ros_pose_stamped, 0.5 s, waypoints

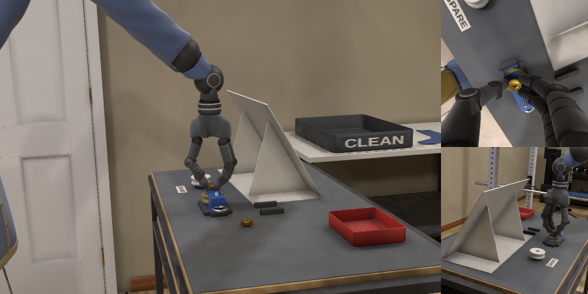R 700 118 87, -1 0 -100, 96 -28 -1, 17, tips 0 -22 177, 15 16 178, -15 18 178. Camera 721 -1333 464, 0 98 -20, 100 -1 -3
pose: {position: {x: 0.6997, y: 0.1179, z: 0.0871}, orientation: {x: -0.801, y: -0.598, z: 0.003, w: 0.001}}
gripper: {position: 0.0168}
thumb: {thumb_x: 0.0000, thumb_y: -0.0222, thumb_z: 0.1769}
index: {index_x: 0.0152, index_y: 0.0163, index_z: 0.1775}
middle: {middle_x: -0.0152, middle_y: 0.0179, middle_z: 0.1780}

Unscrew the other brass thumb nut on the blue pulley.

pose: {position: {x: 0.6997, y: 0.1178, z: 0.0874}, orientation: {x: -0.959, y: -0.283, z: 0.002, w: -0.001}}
gripper: {position: 0.0304}
thumb: {thumb_x: 0.0000, thumb_y: -0.0280, thumb_z: 0.1771}
index: {index_x: 0.0152, index_y: 0.0252, index_z: 0.1777}
middle: {middle_x: -0.0152, middle_y: 0.0241, middle_z: 0.1781}
